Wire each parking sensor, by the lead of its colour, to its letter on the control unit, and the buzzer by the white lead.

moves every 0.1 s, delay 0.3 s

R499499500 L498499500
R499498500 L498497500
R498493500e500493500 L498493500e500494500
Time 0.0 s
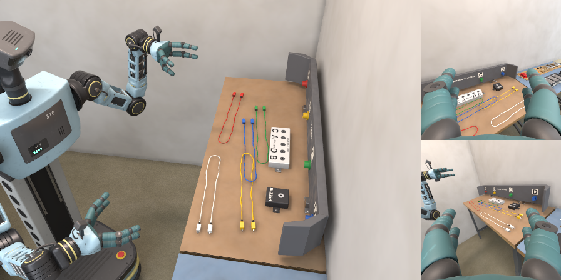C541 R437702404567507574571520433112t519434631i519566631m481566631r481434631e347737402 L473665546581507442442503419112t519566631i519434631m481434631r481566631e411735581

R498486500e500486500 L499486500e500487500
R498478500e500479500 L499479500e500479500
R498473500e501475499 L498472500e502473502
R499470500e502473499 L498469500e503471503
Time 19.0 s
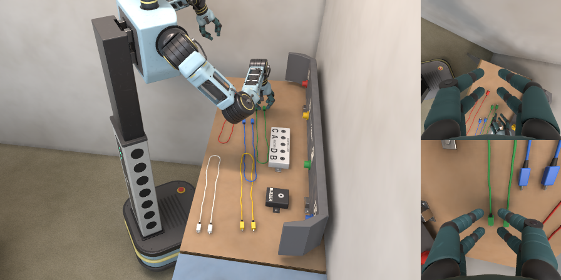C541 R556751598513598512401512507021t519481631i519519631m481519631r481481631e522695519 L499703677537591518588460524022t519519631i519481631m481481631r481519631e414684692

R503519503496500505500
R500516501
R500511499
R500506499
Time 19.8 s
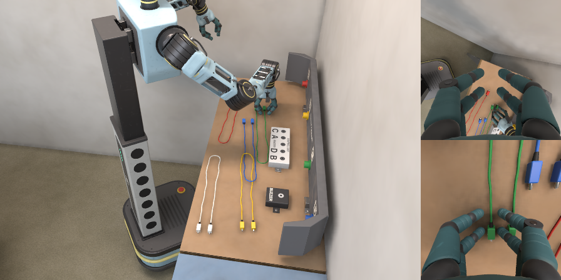C541 R558761600499600500400499505021t519481631i519519631m481519631r481481631e523694533 L499703677537591518588460524022t519519631i519481631m481481631r481519631e413684692

R499500498
Rt500505500i500495500m500495500r500505500
R499500499t500505500i500495500m500495500r500505500
R499500500t500505500i500495500m500495500r500505500
R499500501t500505500i500495500m500499500r500501500
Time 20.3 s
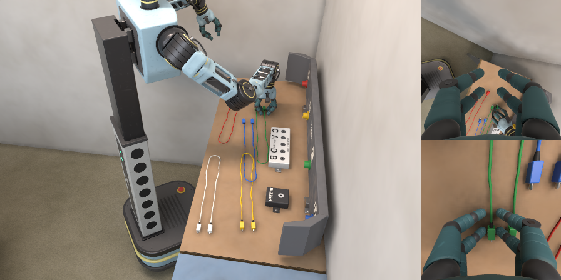C541 R558761600499600500400499505013t519486631i519515631m481515631r481485631e523694532 L499703677537591518588460524022t519519631i519481631m481481631r481519631e413684692

Rt500505500i500495500
Rt500505500i500495500m500500499r500500499
Rt500505500i500495500
Rt500506500i500494500
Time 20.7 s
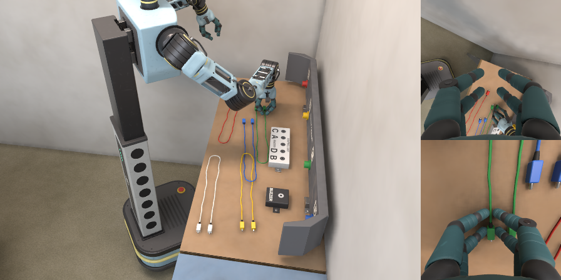C541 R558761600499600500400499506002t519491631i519509631m481514632r481486632e523694533 L499703677537591518588460524022t519519631i519481631m481481631r481519631e413684692

Rt500507499i500493499
Rt500504498i500496498m500498499r500502499
R499501499t500516491i500477487m500479491r500520491
R499496499500499499500t500529480i500459468m500461474r500539474
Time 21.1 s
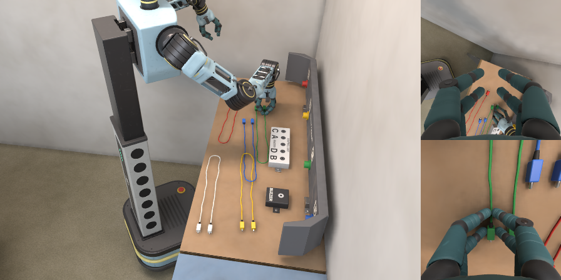C541 R558761600500600500400500505000t519493633i519509633m481514631r481486631e523694533 L499703677537591518588460524022t519519631i519481631m481481631r481519631e413684692

R500488499500498497500t500538468i500450447m500451454r500548455
R501480496498492491500m500452455
R501475492495483483500t500536470i500451448
R502473486492476476500r500546456
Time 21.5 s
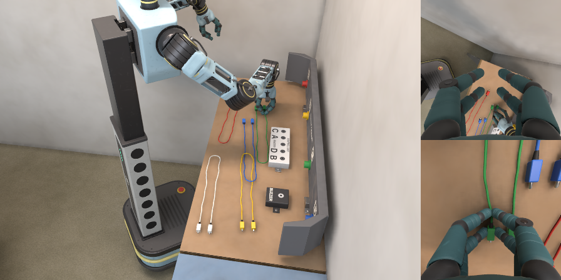C541 R558760600501600500400501504000t519495631i519507632m481512631r481489630e523694532 L499703677537591518588460524022t519519631i519481631m481481631r481519631e413684692

R502473479489473473500
R504474472486473472500
R506476466484474473500
R507478462481475473500i500453449
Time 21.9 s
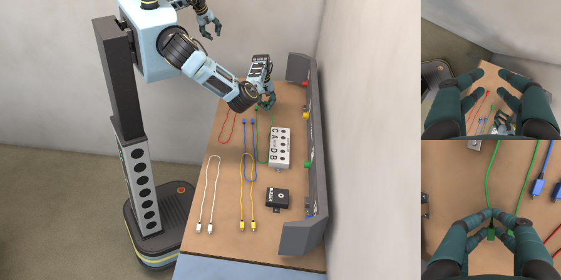C541 R559750596527596496406525479000t519496630i519506632m481512631r481489630e525692525 L499703677537591518588460524022t519519631i519481631m481481631r481519631e413684692

R507480458479476473500
R507482457476478474500
R508484456474480474500
R509489457472482474500
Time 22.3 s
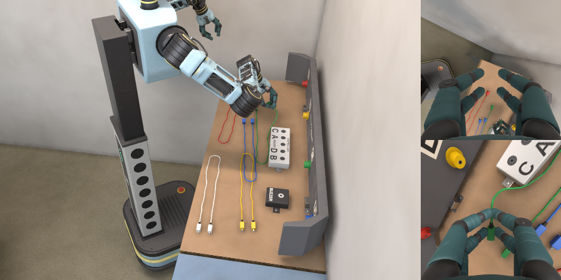C541 R563742584560580491430546445000t519497630i519506632m481512631r481489630e527687513 L499703677537591518588460524022t519519631i519481631m481481631r481519631e413684692

R509493459471484474500
R508497464471487476500
R507500470472490478500
R506503477474492480500
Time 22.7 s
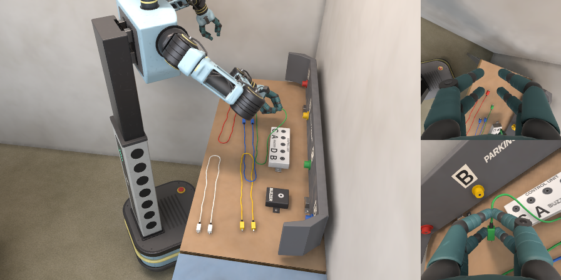C541 R567737569584552486462541417000t519497630i519506632m481512631r481489630e527683504 L499703677537591518588460524022t519519631i519481631m481481631r481519631e413684692

R505506483477494482500
R505508488479496484500
R504509491481498485500
R503509495484499487500
